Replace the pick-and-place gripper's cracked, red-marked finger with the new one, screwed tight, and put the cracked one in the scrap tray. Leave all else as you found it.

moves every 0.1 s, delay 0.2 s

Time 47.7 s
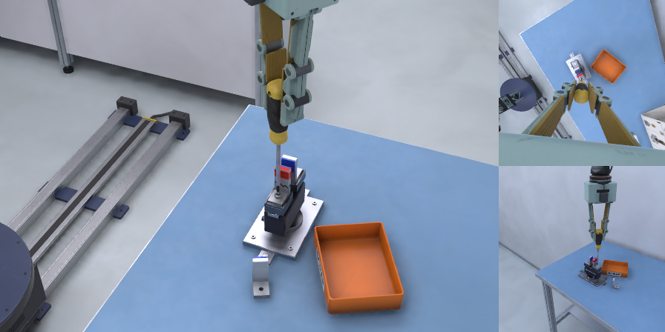C541 R514652457500600500545500411030e415526506

R500500499500537500500
R500505499500521500500
R500508500500502500500
R500506501500482500500
R500503502500466499500
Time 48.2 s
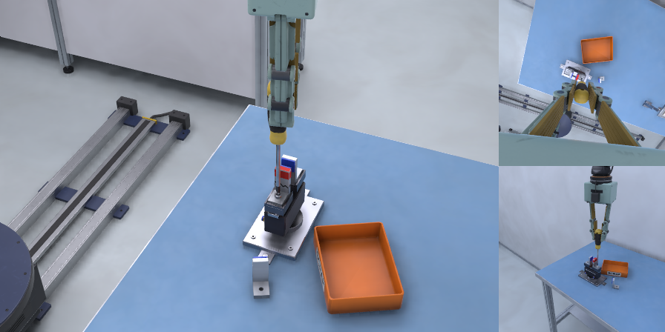C541 R514653457500600500482500402030e415527506

R500503502500459500500
R500503502500459500500
R500503502500459500500
R499503502500458499500
R499503502500458500500
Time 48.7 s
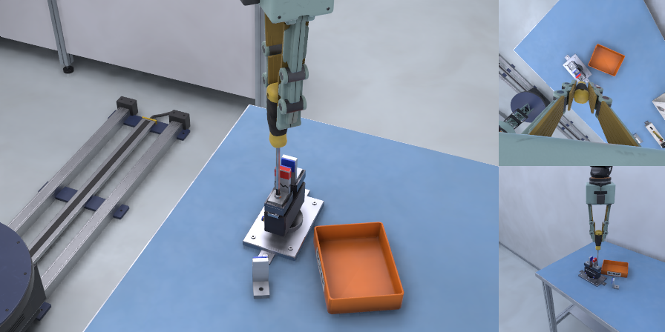C541 R514654457500600500538500408030e415527506

R499503501500459500500
R499503501500459500500
R498503501500458500500
R498503501500459500500
R498503500500460500500
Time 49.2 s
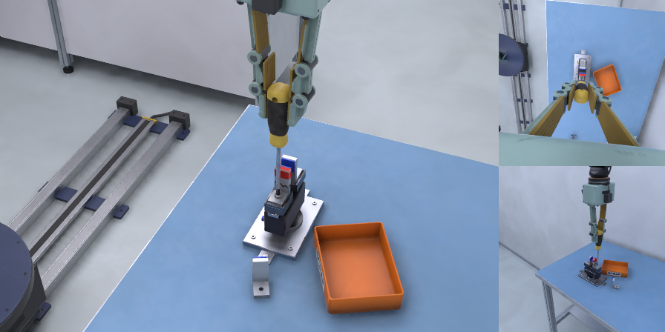C541 R513654458500600500592500462030e415526507

R498503500500460500500
R498503500500460500500
R498503500500460500500
R499503499500460501500
R499503499500460501500
